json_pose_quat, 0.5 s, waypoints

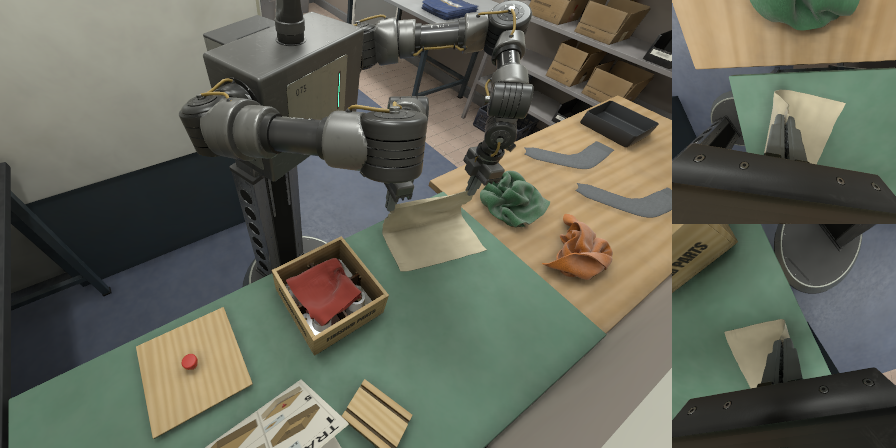R 363 38 966, 1 0 -100, -82 57 -1, 2. L 516 247 967, 0 -1 -100, 81 -58 0, 2. Base. Camera 613 -569 1639, -37 52 -77, 79 62 4
{"right": {"position": [0.363, 0.038, 0.966], "rotation": [0.003, -0.461, 0.887, -0.002], "gripper": 0.002}, "left": {"position": [0.516, 0.247, 0.967], "rotation": [0.003, 0.889, 0.457, -0.002], "gripper": 0.002}, "base": [0.000, 0.000, 0.000]}

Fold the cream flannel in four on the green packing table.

{"right": {"position": [0.428, -0.012, 0.906], "rotation": [-0.002, -0.457, 0.889, -0.002], "gripper": 0.000}, "left": {"position": [0.581, 0.196, 0.907], "rotation": [-0.003, 0.892, 0.452, 0.001], "gripper": 0.000}}
